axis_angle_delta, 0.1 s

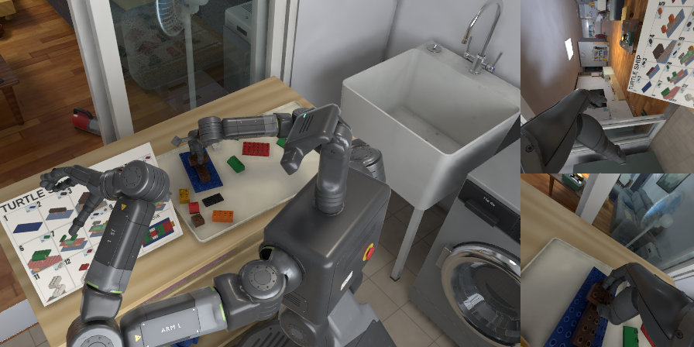R 582 -182 53, 0 -1 -100, 88 -48 1, 25, tips 15 24 124, 23 65 125, 5 64 125, -10 43 56, -22 42 51. L 424 372 412, 37 69 -63, -92 36 -15, 96, tips 15 12 123, 21 -106 124, 4 -106 125, -13 -107 122, -28 -104 102. Base. Camera -268 670 1201, 40 -57 -72, -80 -60 4

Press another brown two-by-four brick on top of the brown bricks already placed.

right position: -0.2 -0.1 -1.2; rotation: 0.14 0.99 -0.05 0.9; gripper: 1.1; thumb: 0.5 3.8 -1.5; index: -0.2 -1.6 -0.6; middle: 0.0 -1.8 -0.8; ring: 0.0 0.0 0.0; little: 0.1 -0.1 0.0
left position: 0.0 0.0 0.0; rotation: 0.54 -0.83 -0.11 0.1
base: 0.0 0.0 0.0
